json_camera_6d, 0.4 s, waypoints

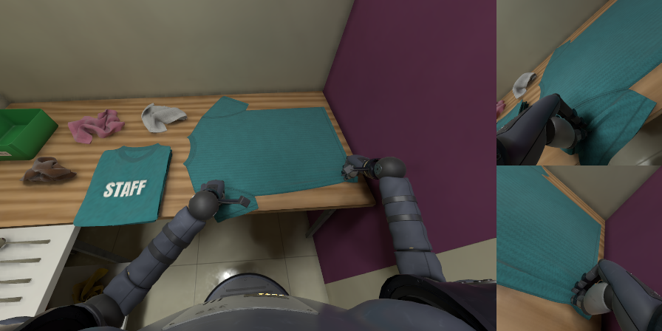R 383 39 768, 0 58 82, 0 -82 58, 0, tips 15 37 125, 21 51 126, 4 52 126, -12 48 122, -27 49 109. L -98 127 705, 0 58 82, 4 81 -58, 0, tips 14 -38 125, 21 -49 125, 5 -50 125, -12 -47 122, -27 -49 109. Base. Head -5 54. Camera 663, 0 -58 -81
{"right": {"position": [0.383, 0.039, 0.768], "rotation": [-1.000, 0.003, 0.001, -0.002, -0.816, 0.579], "gripper": 0.000, "thumb": [0.015, 0.037, 0.125], "index": [0.021, 0.051, 0.126], "middle": [0.004, 0.052, 0.126], "ring": [-0.012, 0.048, 0.122], "little": [-0.027, 0.049, 0.109]}, "left": {"position": [-0.098, 0.127, 0.705], "rotation": [0.999, -0.032, 0.017, 0.036, 0.815, -0.579], "gripper": 0.000, "thumb": [0.014, -0.038, 0.125], "index": [0.021, -0.049, 0.125], "middle": [0.005, -0.050, 0.125], "ring": [-0.012, -0.047, 0.122], "little": [-0.027, -0.049, 0.109]}, "base": [0.000, 0.000, 0.000], "head": [-0.079, 0.951]}

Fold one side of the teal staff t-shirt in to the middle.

{"right": {"position": [0.384, 0.039, 0.769], "rotation": [-1.000, 0.002, -0.001, -0.002, -0.811, 0.585], "gripper": 0.000, "thumb": [0.021, 0.079, 0.102], "index": [0.018, 0.027, 0.114], "middle": [0.005, 0.040, 0.119], "ring": [-0.012, 0.048, 0.122], "little": [-0.027, 0.050, 0.109]}, "left": {"position": [-0.098, 0.123, 0.703], "rotation": [1.000, -0.027, 0.015, 0.030, 0.813, -0.582], "gripper": 0.000, "thumb": [0.021, -0.081, 0.100], "index": [0.018, -0.025, 0.113], "middle": [0.005, -0.039, 0.119], "ring": [-0.012, -0.047, 0.122], "little": [-0.027, -0.050, 0.109]}, "base": [0.001, 0.000, 0.000], "head": [-0.080, 0.951]}
